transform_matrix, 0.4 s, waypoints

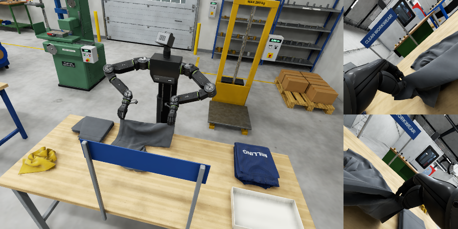R 537 -234 182, 36 -1 -93, 93 -2 36, 0, tips 14 37 102, 18 49 105, 3 48 105, -11 43 103, -23 44 92. L 501 138 181, 36 -1 -93, -93 1 -36, 1, tips 15 -36 102, 19 -51 105, 3 -49 105, -10 -44 103, -23 -46 92. Base. Camera 1709 324 1155, -80 -11 -58, -19 98 7
right matrix: 0.022 0.934 0.357 0.537 1.000 -0.020 -0.009 -0.234 -0.001 0.357 -0.934 0.182; gripper: 0.000; thumb: 0.014 0.037 0.102; index: 0.018 0.049 0.105; middle: 0.003 0.048 0.105; ring: -0.011 0.043 0.103; little: -0.023 0.044 0.092
left matrix: -0.011 -0.933 0.359 0.501 -1.000 0.008 -0.010 0.138 0.007 -0.359 -0.933 0.181; gripper: 0.001; thumb: 0.015 -0.036 0.102; index: 0.019 -0.051 0.105; middle: 0.003 -0.049 0.105; ring: -0.010 -0.044 0.103; little: -0.023 -0.046 0.092
base: 0.000 0.000 0.000

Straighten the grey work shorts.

right matrix: 0.023 0.977 0.211 0.423 1.000 -0.021 -0.008 -0.232 -0.003 0.211 -0.977 0.066; thumb: 0.015 0.052 0.095; index: 0.017 0.036 0.100; middle: 0.004 0.042 0.103
left matrix: -0.011 -0.977 0.213 0.378 -1.000 0.010 -0.009 0.138 0.007 -0.213 -0.977 0.066; gripper: 0.000; thumb: 0.015 -0.051 0.095; index: 0.017 -0.038 0.100; middle: 0.004 -0.043 0.102; ring: -0.010 -0.044 0.102; little: -0.023 -0.045 0.092
